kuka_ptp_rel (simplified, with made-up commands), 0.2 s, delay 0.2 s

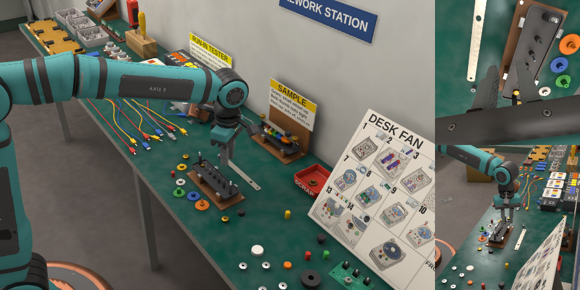R joints 28 3 103 0 74 -130, 607 -287 897, 0 0 -100, -98 -22 0, 24. Camera -124 -869 1639, 61 52 -60, 64 -76 0

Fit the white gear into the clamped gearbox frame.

PTP_REL {A1 -1.96, A2 -3.06, A3 4.83, A4 -0.07, A5 -1.84, A6 8.62}
